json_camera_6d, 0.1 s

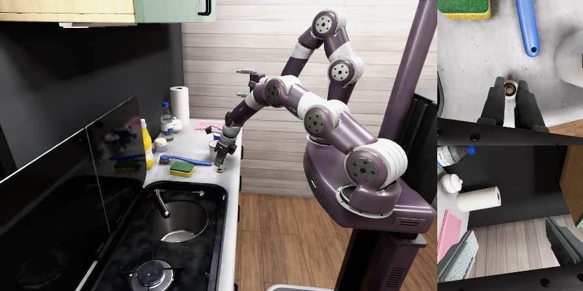R 100 -290 1190, -72 -23 65, -4 -93 -38, 94. L 2 75 1130, -28 79 54, 47 -38 80, 18. Camera 1504, 1 -90 -43
{"right": {"position": [0.100, -0.290, 1.190], "rotation": [-0.691, 0.297, -0.659, -0.040, -0.926, -0.375], "gripper": 0.094}, "left": {"position": [0.002, 0.075, 1.130], "rotation": [-0.841, -0.472, 0.264, 0.465, -0.382, 0.798], "gripper": 0.018}}

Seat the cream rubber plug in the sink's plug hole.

{"right": {"position": [0.100, -0.289, 1.190], "rotation": [-0.691, 0.297, -0.659, -0.040, -0.926, -0.375], "gripper": 0.094}, "left": {"position": [0.003, 0.080, 1.132], "rotation": [-0.841, -0.473, 0.263, 0.465, -0.383, 0.798], "gripper": 0.018}}
